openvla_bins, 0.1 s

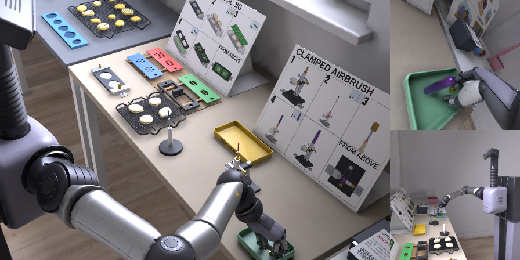R 176 281 1206, 1 79 61, 90 27 -36, 22, tips 13 22 105, 20 56 105, 5 59 105, -8 34 55. Base. Camera 972, -1 -80 -61

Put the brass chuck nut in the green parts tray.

128 128 128 128 128 128 69 128 128 128 128 128 128 128 126 128 128 128 128 128 128 128
